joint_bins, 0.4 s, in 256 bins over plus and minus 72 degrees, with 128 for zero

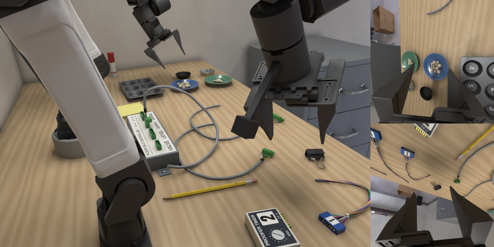R joints -2 -16 121 49 83 -40, 337 -316 878, 44 11 -89, -59 78 -19, 75. L joints -16 -21 134 45 62 65, 315 254 871, 43 -36 -83, -84 16 -51, 75. Camera 59 -631 1103, 27 85 -45, 94 -33 -5

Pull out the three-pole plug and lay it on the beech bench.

128 128 128 128 128 128 255 151 127 127 127 132 103 255
